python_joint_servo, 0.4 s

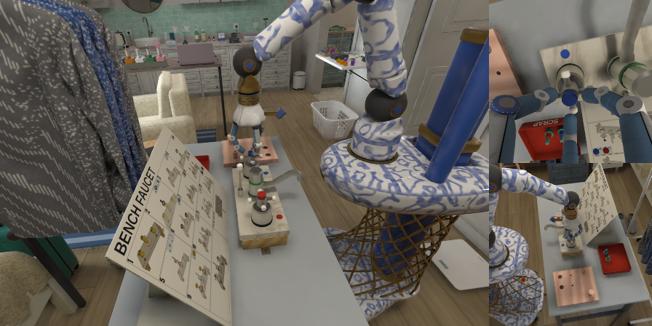R joints -17 18 -6 108 2 54 -47, 472 86 157, 0 0 -100, 54 84 0, 34, tips 0 -27 146, 21 12 146, -21 12 146. Torso joints 519. Base. Camera 446 729 536, 6 -83 -56, -100 -4 -4
arm.servo_j([-0.290, 0.311, -0.099, 1.888, 0.036, 0.943, -0.821])
arm.gripper.move(0.034)
arm.move_thumb(0.000, -0.027, 0.146)
arm.move_index(0.021, 0.012, 0.146)
arm.move_middle(-0.021, 0.012, 0.146)
torso.move(0.519)
base.move(0.000, 0.000, 0.000)

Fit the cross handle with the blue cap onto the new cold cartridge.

arm.servo_j([-0.314, 0.251, -0.066, 1.796, 0.026, 1.097, -0.842])
arm.gripper.move(0.071)
arm.move_thumb(0.000, -0.044, 0.146)
arm.move_index(0.038, 0.022, 0.147)
arm.move_middle(-0.038, 0.022, 0.146)
